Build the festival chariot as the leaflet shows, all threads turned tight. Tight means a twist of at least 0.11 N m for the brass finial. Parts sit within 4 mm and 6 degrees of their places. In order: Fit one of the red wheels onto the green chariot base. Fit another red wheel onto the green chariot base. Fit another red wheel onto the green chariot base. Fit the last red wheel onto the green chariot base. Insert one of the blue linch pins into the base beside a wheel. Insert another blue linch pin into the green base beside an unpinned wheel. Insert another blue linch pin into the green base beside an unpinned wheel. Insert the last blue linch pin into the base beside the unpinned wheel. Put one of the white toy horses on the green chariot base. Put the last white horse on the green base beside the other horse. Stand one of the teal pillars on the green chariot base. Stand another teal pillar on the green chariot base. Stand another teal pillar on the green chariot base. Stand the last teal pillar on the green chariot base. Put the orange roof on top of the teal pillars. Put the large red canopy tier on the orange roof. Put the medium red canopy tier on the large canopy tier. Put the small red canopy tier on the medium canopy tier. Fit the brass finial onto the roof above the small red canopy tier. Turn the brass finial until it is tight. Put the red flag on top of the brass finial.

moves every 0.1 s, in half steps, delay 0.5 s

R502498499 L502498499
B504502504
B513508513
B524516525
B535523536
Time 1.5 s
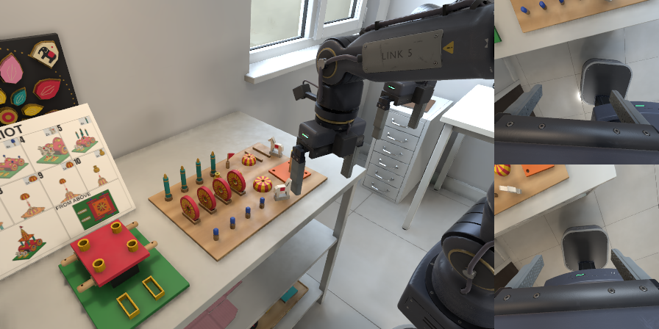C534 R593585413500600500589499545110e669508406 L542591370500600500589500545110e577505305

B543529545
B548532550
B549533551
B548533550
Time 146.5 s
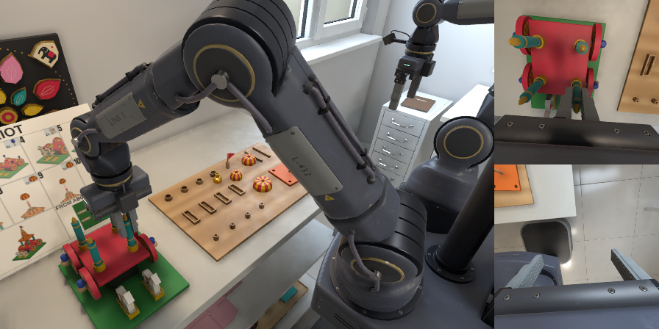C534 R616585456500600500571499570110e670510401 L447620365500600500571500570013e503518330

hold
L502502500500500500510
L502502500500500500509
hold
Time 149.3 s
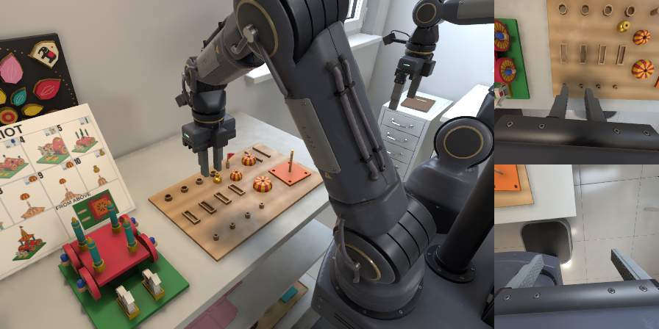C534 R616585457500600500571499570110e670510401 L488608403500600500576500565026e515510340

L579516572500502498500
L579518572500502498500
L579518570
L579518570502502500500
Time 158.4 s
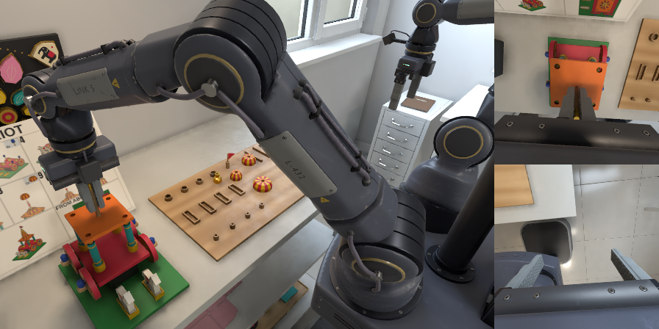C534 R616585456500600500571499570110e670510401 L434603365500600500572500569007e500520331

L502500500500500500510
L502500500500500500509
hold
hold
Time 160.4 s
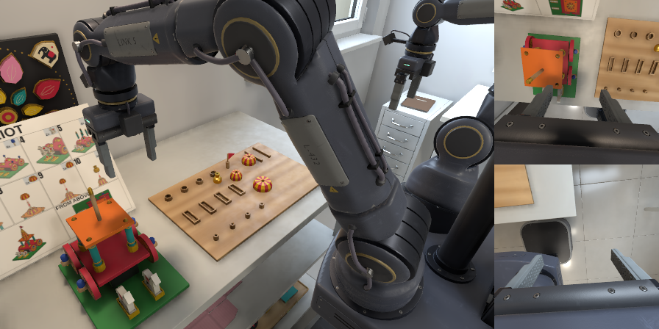C534 R616585456500600500571499570110e670510401 L452589380500600500572500569076e510513331

L575552560
L574552560
L572550557
L574552558
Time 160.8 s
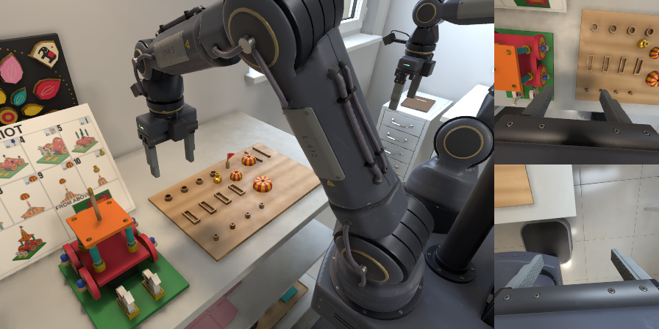C534 R616585456500600500571499570110e670510401 L468599394499600500572500569076e513511334

L574552560
L572552559
L574550560500502498500
L574552558e505528569
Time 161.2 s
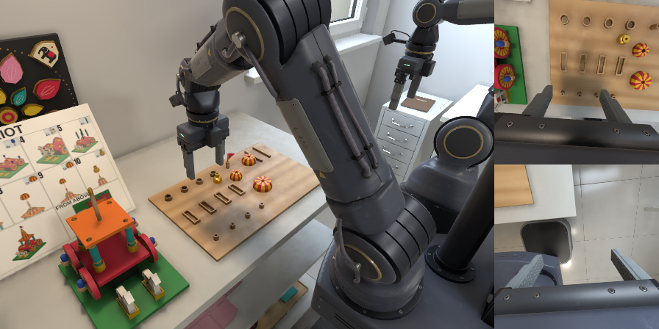C534 R616585457500600500571499570110e670510401 L484611407499600500572500569076e512513343

L572550557e511530571
L570550557e519532573
L562542549e519528563
L545532536
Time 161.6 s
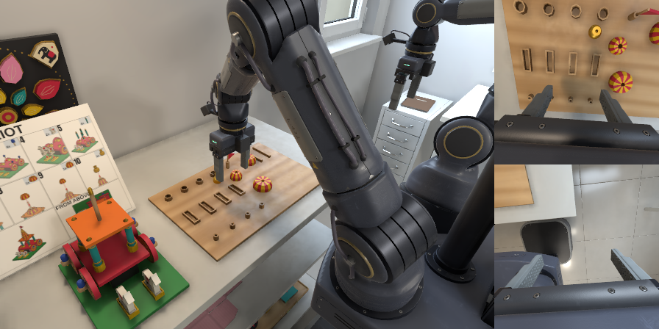C534 R616585457500600500571499570110e670510401 L500623420499600500573500569076e512516357

L526518519502502500500
L511506507
hold
hold
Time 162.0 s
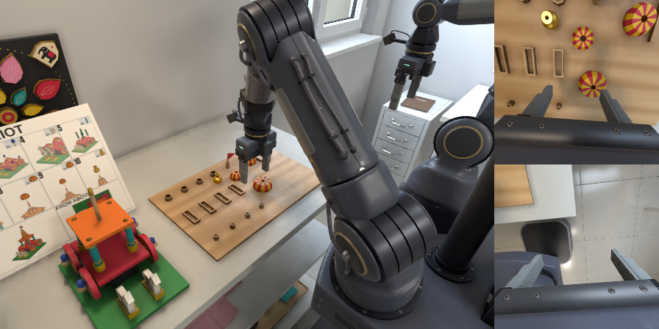C534 R616585457500600500571499570110e670510401 L516634433500600500573500568076e515522372

hold
hold
L497498495
hold
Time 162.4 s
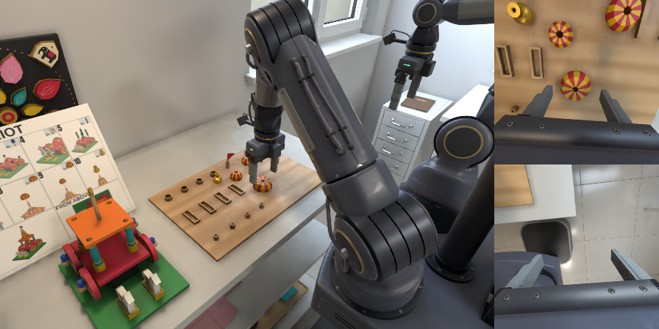C534 R616585457500600500571500570110e670510401 L520637437500600500574500568076e517525379

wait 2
L500508498
L500518498
L501528496
L501534496498498500500
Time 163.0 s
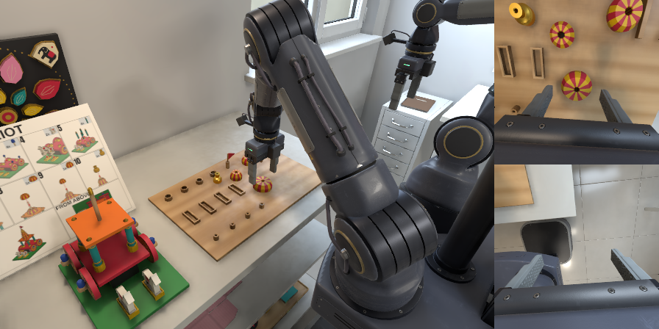C534 R616585457500600500571500570110e670510401 L520637437500600501574500568076e517525379

L500528498
L500518498500500500500
L500508498
hold
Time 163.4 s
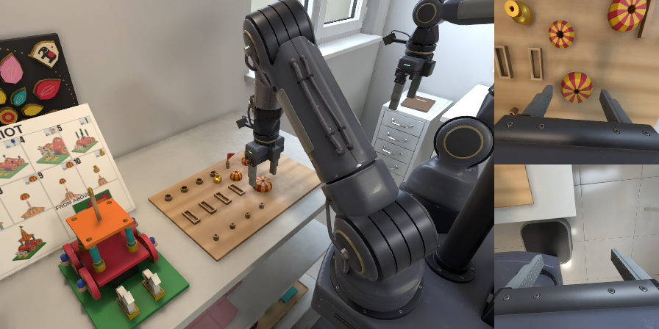C534 R616585457500600500571500570110e670510401 L520640437500600500574500568076e517526380

hold
L500498498500500500460
L500498498500500500460
L500498498500500500460
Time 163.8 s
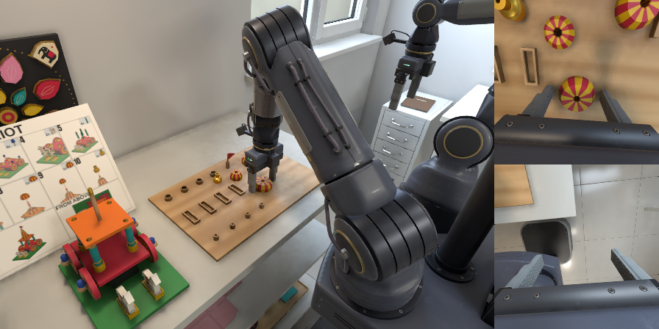C534 R616585457500600500571500570110e670510401 L520645437500600500573500568076e517529383

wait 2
L500498498500500500460
L500498498500500500490
L500498498500500500490
L500500498502500500490
hold
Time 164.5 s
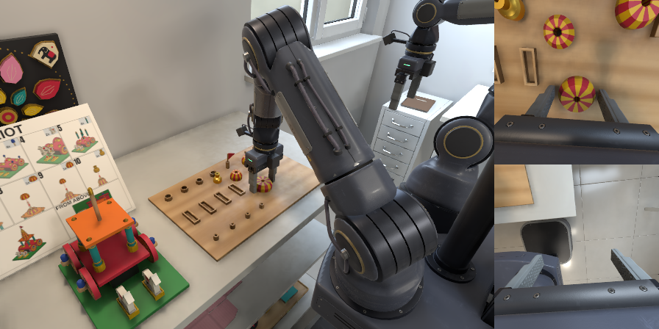C534 R616585457500600500571500570110e670510401 L520645437500600499573500568062e517530383

L500498498500500500500
hold
hold
hold
hold
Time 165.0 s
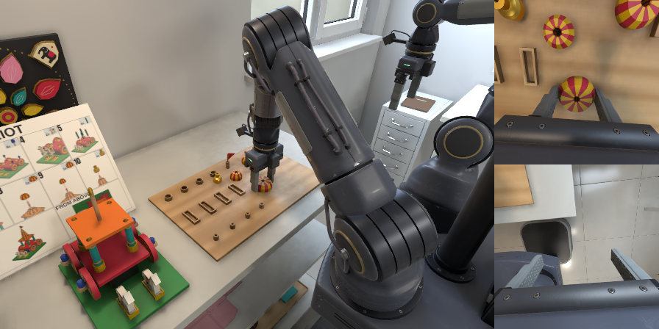C534 R616585457500600500571500570110e670510401 L520645437500600500573500568056e517530383

L499478498
L495452495500502500500
L487426486500506500500
L475412475500508500500
L458410463500508500500
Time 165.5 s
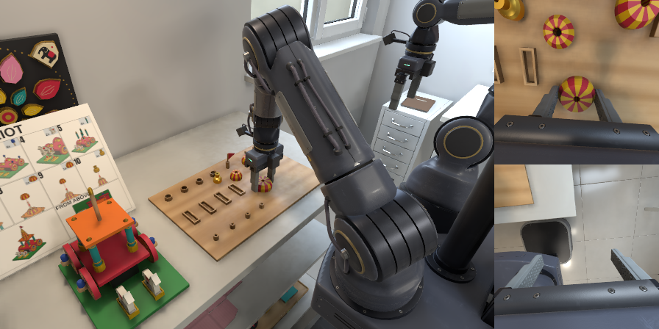C534 R616585457500600500571500570110e670510401 L520645437500600500573500568056e517530383

L448416454500506500500
L439428447500506500500
L434436444498506500500
L429440439498506500500
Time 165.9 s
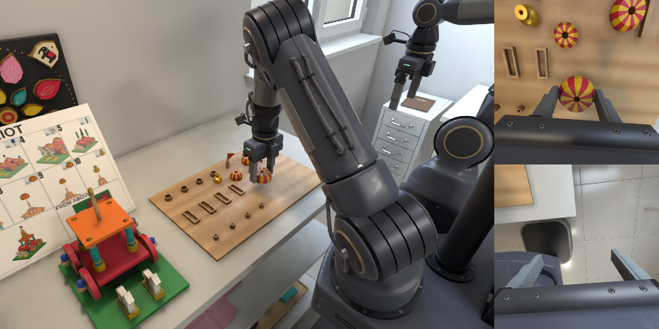C534 R616585457500600500571500570110e670510401 L518634435500600500575500566056e517525378

L429446437500504500500
L427450436500504500500
L426454436500504500500
L426458436500504500500
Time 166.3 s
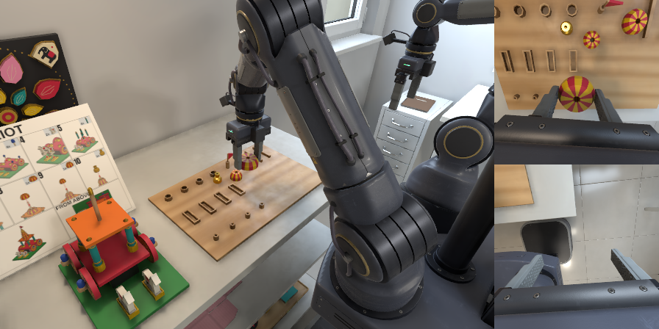C534 R616585457500600500571500570110e670510401 L506617425500600500579500562056e515516362

L426460434500504500500
L424462433500504502500
L420462432500504502500
L424464433
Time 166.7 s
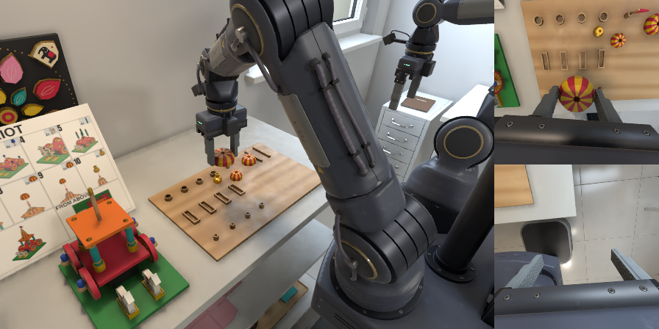C534 R616585457500600500571500570110e670510401 L490605412500600500581500559056e513512347

L424466433498504500500
L422466433
L422468433
L421470430
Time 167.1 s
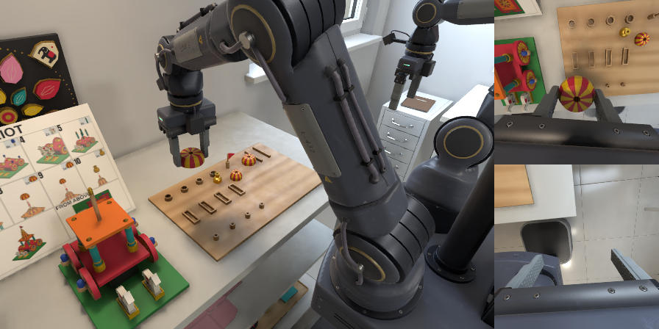C534 R616585456500600500571500570110e670510401 L473597398500600500583500556056e513511337

L422474433
L422480433
L429492439e467524492
L451510457
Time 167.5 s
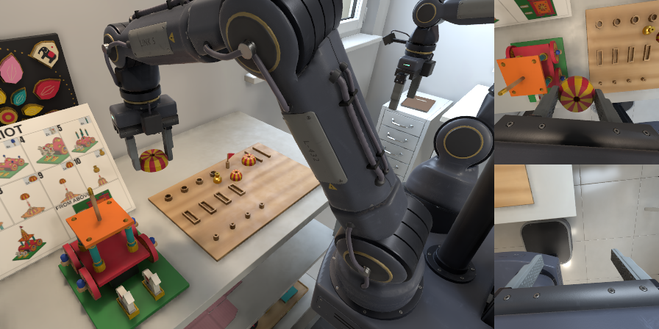C534 R616585456500600500571500570110e670510401 L456590383501600499584500555056e512512332

L479524478
L494516492
L500504498
hold
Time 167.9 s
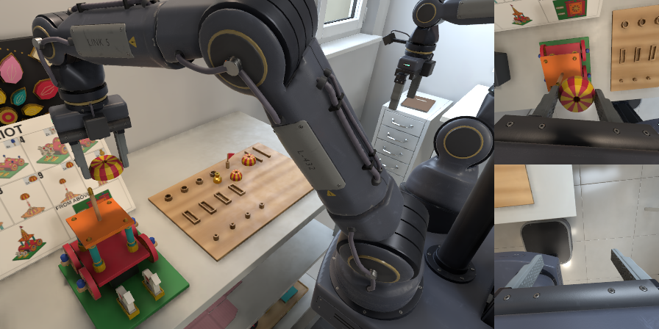C534 R616585456500600500571500570110e670510401 L439585369501600499584500555056e507515331

hold
hold
hold
L504498499
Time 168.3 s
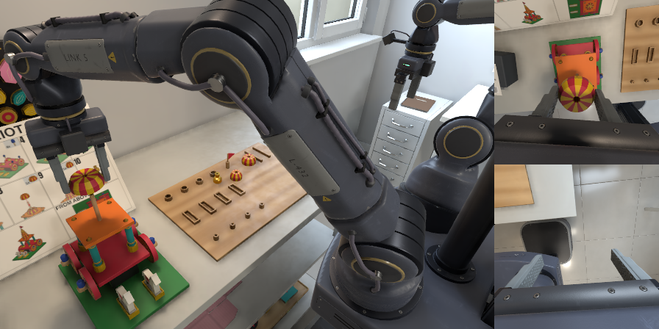C534 R616585456500600500571499570110e670510401 L434589365500600499584500555056e503518330

L504496501
L504496501
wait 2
L502506499502500500500
L500512498
L500514498
L502516499
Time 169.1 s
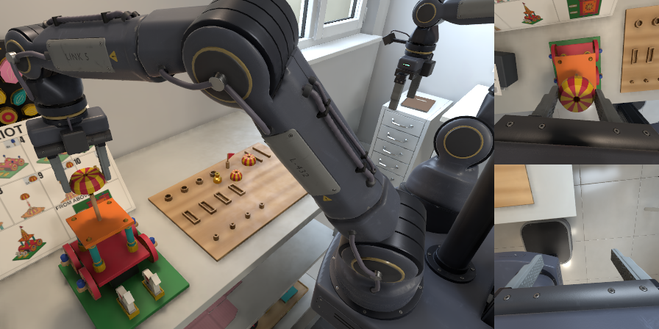C534 R616585456500600500571499570110e670510401 L434588365500600499584500555056e503518330

L502528499
L502540499
L502548499
L500548498
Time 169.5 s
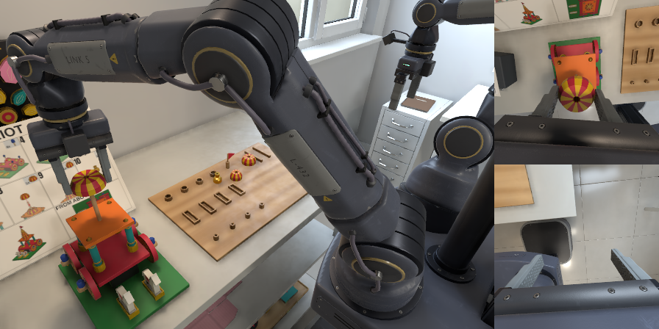C534 R616585456500600500571499570110e670510401 L434590365500600500584500555056e503518329

L502548499
L502548499
L502536499
L502522499
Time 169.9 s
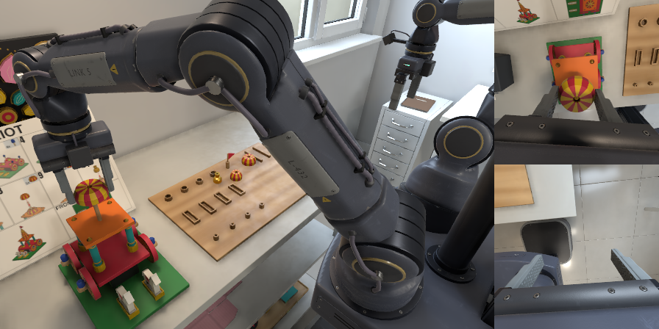C534 R616585456500600500571499570110e670510401 L434596365500600500584500555056e502519330

L502508499
hold
hold
L500500500502500500510
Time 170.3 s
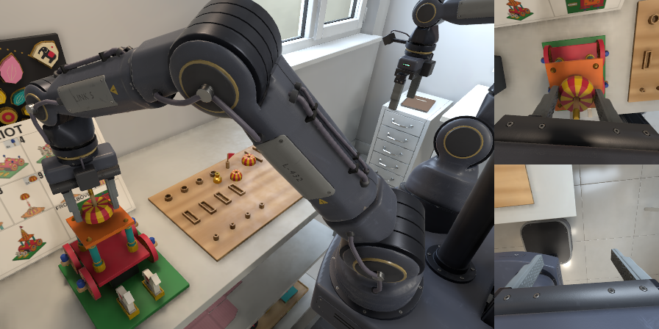C534 R616585456500600500571499570110e670510401 L434607365500600500584500555056e499521330

hold
hold
hold
hold
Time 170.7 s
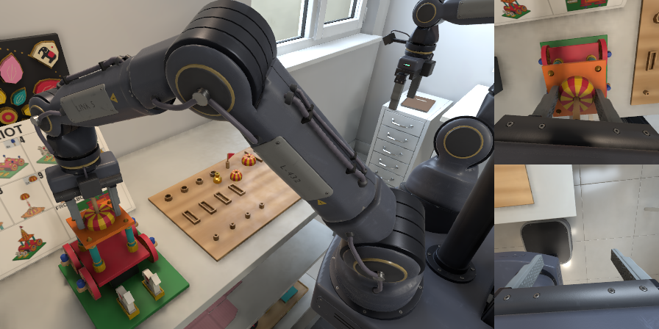C534 R616585456500600500571499570110e670510401 L434610365500600500584500555056e498522330

hold
L502494499
L502476499
L504454501500502500500
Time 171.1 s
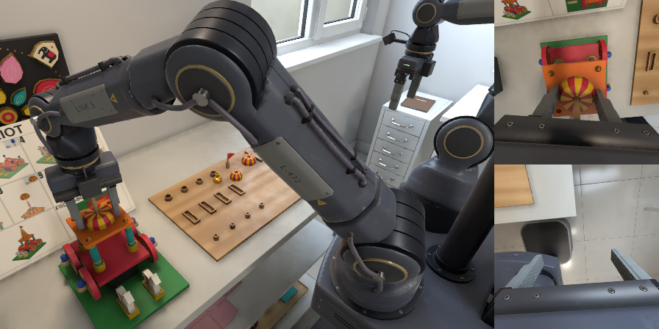C534 R616585456500600500571499570110e670510401 L434610365500600501584500555059e498522330

L507430506500512500500
L510420511500522500500
L521424524500530502500
L535438542500534502500
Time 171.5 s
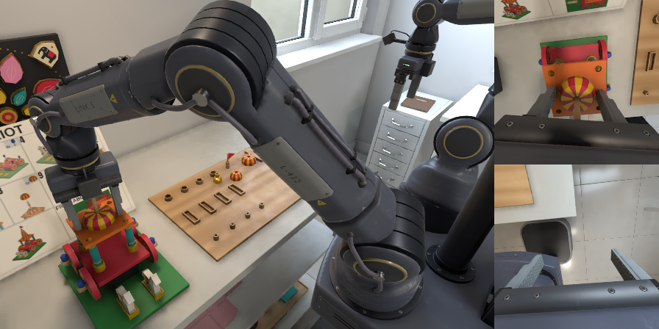C534 R616585456500600500571499570110e670510401 L434610365500600501584500555066e498522330

L548458562498536500500
L556480574498534500500
L562498582500532500500
L564510582500528500500
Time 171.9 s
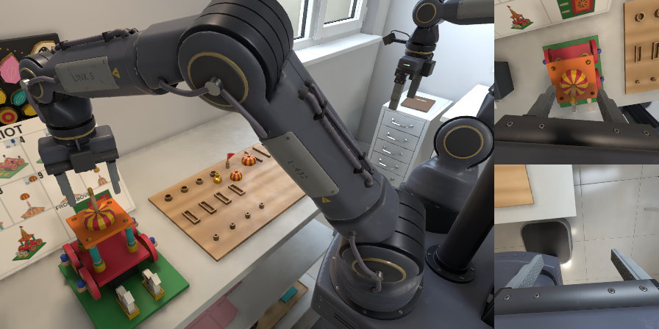C534 R616585456500600500571499570110e670510401 L435595367500600501589500545066e502519329

L564520582500524500500
L563528584500522500500
L560532581502518499500
L560534579502518499500
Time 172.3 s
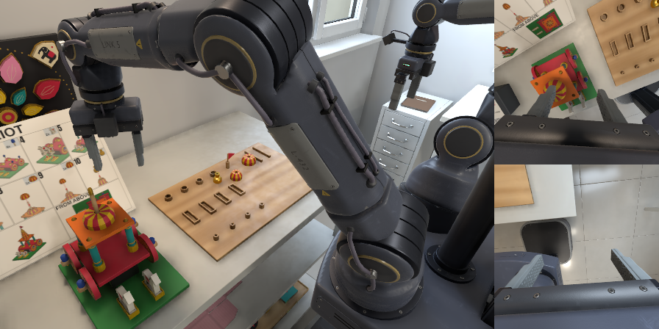C534 R616585456500600500571499570110e670510401 L446588381499600500598501520066e506516332

L562536580500520500500
L560538579500518500500
L558540579500518500500
L557540576502518500500
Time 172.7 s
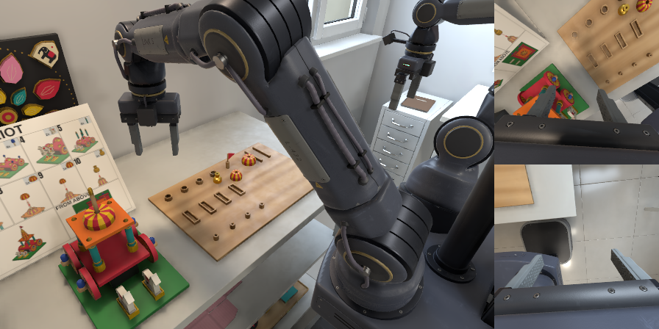C534 R616585457500600500571499570110e670510401 L460593399500600500600500502066e506516338

L557542576502518500500
L557544576502518500500
L557548574500518500500
L559550577500518500500
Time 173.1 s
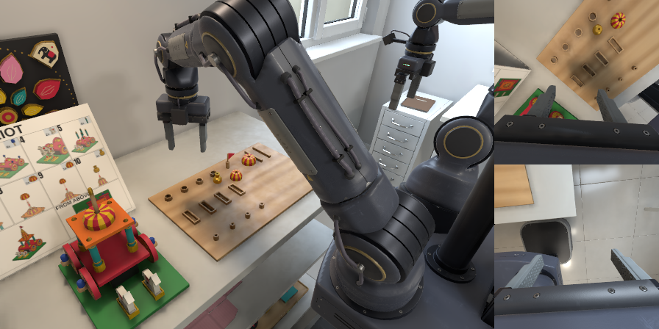C534 R616585457500600500571499570110e670510401 L473602417500600500599500488066e505519348

L556548574502516500500e504544567
L557550574502516500500
L556552574500516500500
L556554574500518500500
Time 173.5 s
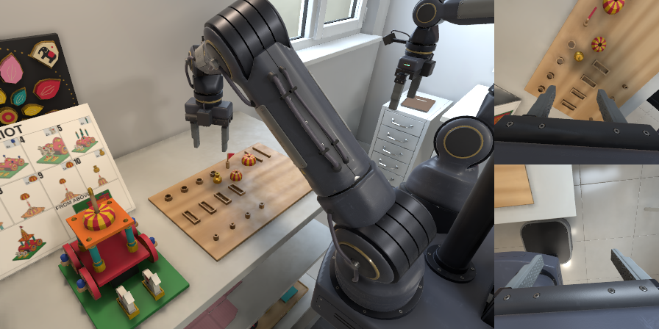C534 R616585457500600500571499570110e670510401 L485611434500600500597500474066e504524361

L554554571502516500500
L549550566502514500500
L537538549502512500500
L525526531502508500500
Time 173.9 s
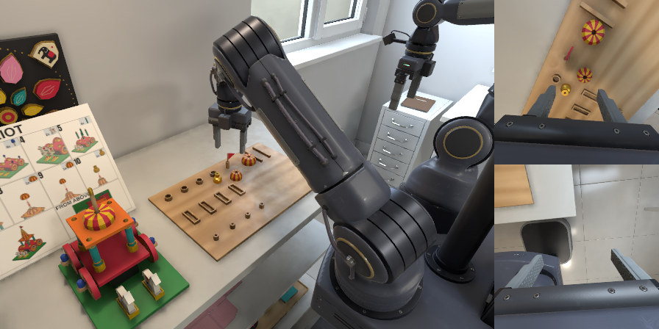C534 R616585457500600500571499570110e670511401 L497623451500600500593500462066e506533377

L513512516
hold
L499498498500500500500
hold
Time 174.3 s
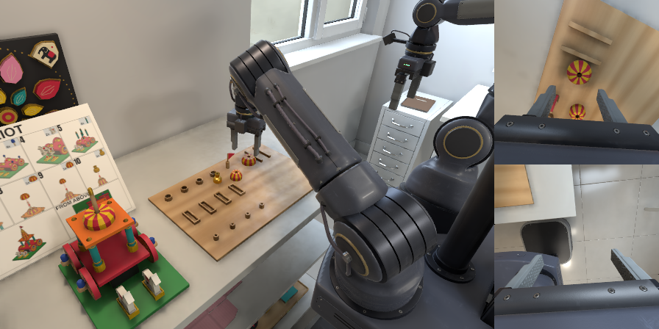C534 R616585457500600500571499570110e670511401 L508634466500600500588500452066e511545392

hold
hold
hold
hold
L499498496
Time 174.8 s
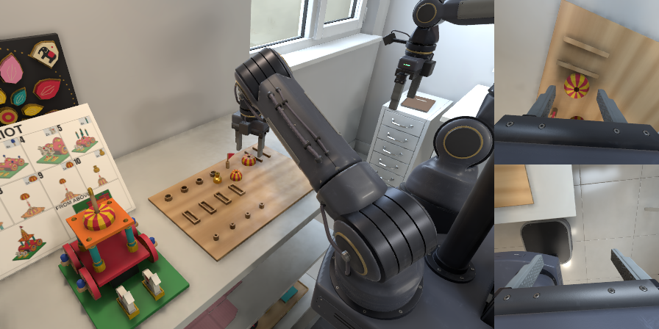C534 R616585457500600500571500570110e670511401 L511637469499600500586501450066e514549396

hold
L499498498
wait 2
L500508498
L500520498
L499530498
L499534498500500498500
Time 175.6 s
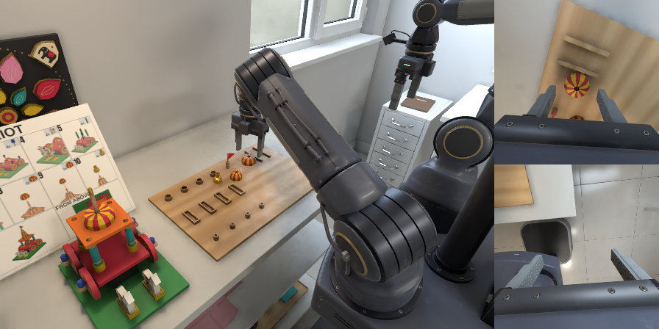C534 R616585457500600500571500570110e670511401 L510637469499600500586501450066e514549396

L499528496
L501518496
hold
hold
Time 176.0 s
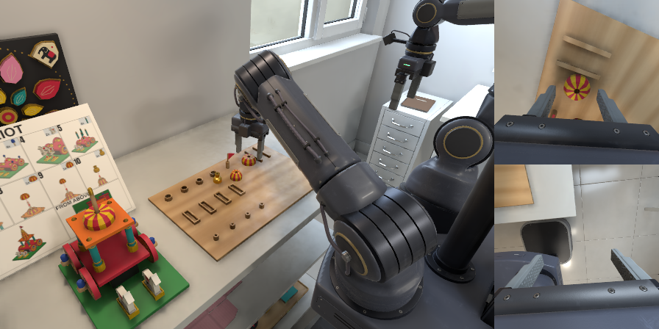C534 R616585457500600500571500570110e670511401 L511640469500600500586500449066e514550397

L500498498500500500460
L500498498500500500460
L500498498500500500460
hold
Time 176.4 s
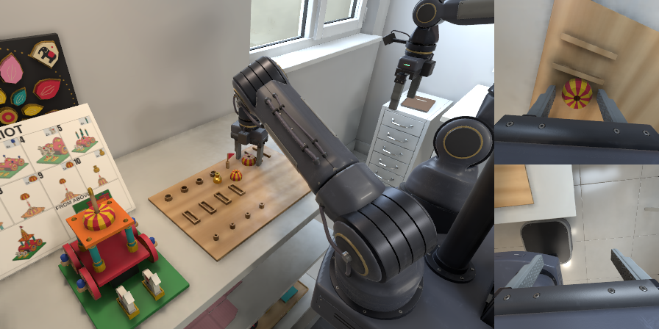C534 R616585457500600500571500570110e670511401 L510646469500600500586500449066e513554398

L500498498500500500460
L500498498502500500490
L500498498502500500490
L499498498500500500490
hold
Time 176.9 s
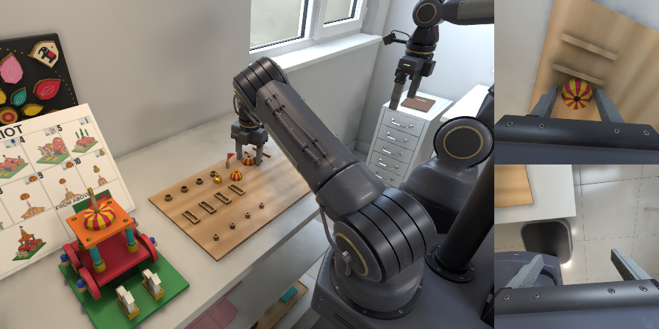C534 R616585457500600500571500570110e670511401 L510646469500600500586500450054e513554398

hold
hold
hold
hold
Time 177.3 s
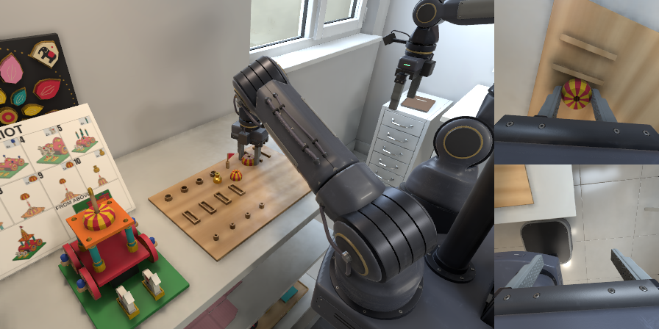C534 R616585457500600500571500570110e670511401 L511645469500600501586500450046e513553398

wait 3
L500478498
L498456493500498500500
L488434481500490500500
L478418465500480500500
L468412455500474500500
L465412450500472500500
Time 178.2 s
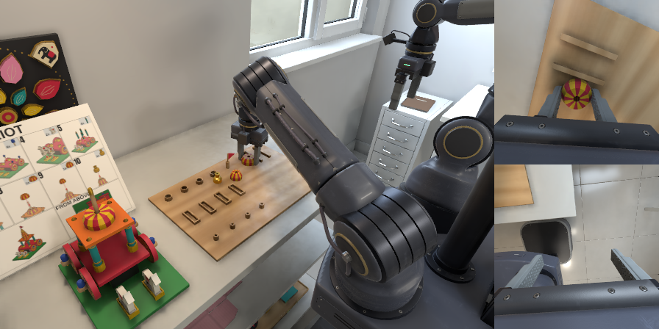C534 R616586457500600500571500570110e670511401 L510645469500600500586500450046e513554398

L462414445500470500500
L459420442499468498500
L454428437499468498500
L451432432500466500500
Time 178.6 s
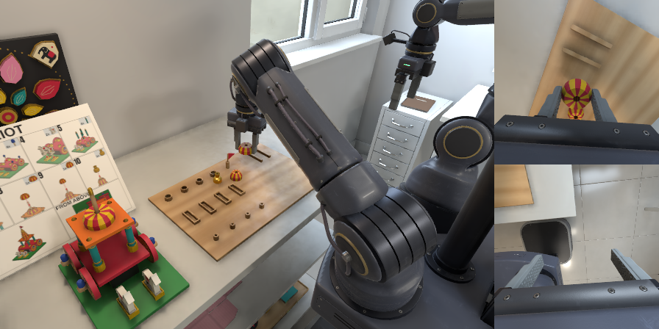C534 R616585457500600500571500570110e670511401 L507630465500600501591500459046e512545392

L449440425500464500500
L445448422500464500500e490466434
L442460419498466500500e489474437
L441468417498464500500
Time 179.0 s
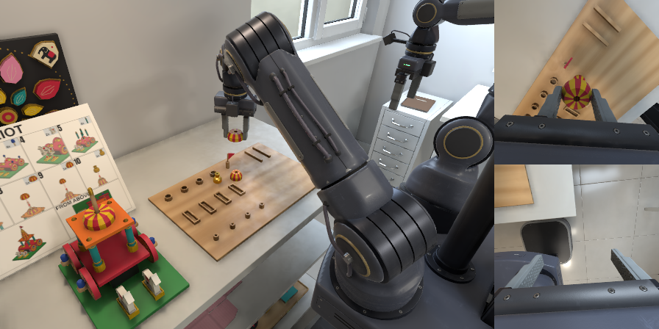C534 R616585457500600500571500570110e670510401 L498612453501600501598499481046e510532380

L441478415500464500500
L440482412500466500500
L438484412500468500500
L437486414500468500500
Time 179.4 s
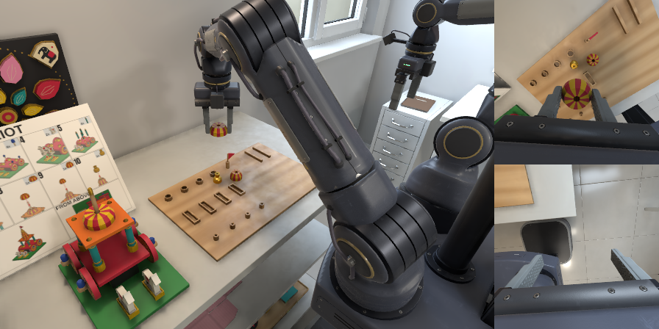C534 R616585457500600500571500570110e670510401 L487600437500600501600500507046e509523365

L439486414500468500500
L439486414500470500500
L439484414498472501500
L438484412498470501500
